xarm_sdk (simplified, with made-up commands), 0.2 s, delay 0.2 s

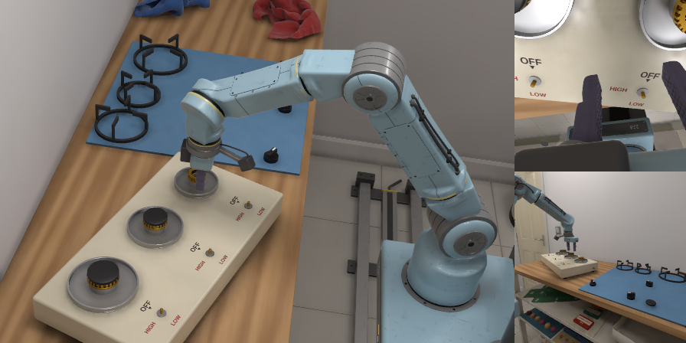R 587 -11 162, 2 0 -100, 1 -100 0, 48. Base. Camera 424 1242 1252, 3 -77 -64, -99 -12 9
arm.set_servo_cartesian([586.6, -10.7, 162.1, -179.9, -1.0, 0.4])
arm.set_gripper_position(565)
base.move(0.0, 0.0, 0.0)

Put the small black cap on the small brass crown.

arm.set_servo_cartesian([523.9, -83.0, 163.0, -180.0, -0.8, 0.4])
base.move(0.0, -0.2, 0.0)
